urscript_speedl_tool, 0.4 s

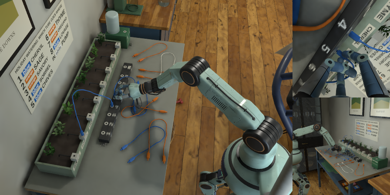R -161 1199 1000, -92 38 3, -38 -92 -7, 18, tips 0 28 105, 10 5 145, -12 4 145. Base. Camera 2072, 0 77 64, 100 -1 0

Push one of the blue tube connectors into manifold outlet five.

speedl(in_tool([0.000, 0.000, 0.000, 0.00, 0.00, 0.00]), a=5)
rq_move(226)
set_thumb([0.000, -0.005, 0.002])
set_index([0.042, 0.018, 0.012])
set_middle([-0.045, 0.015, 0.013])
set_base([0.000, 0.000, 0.000])
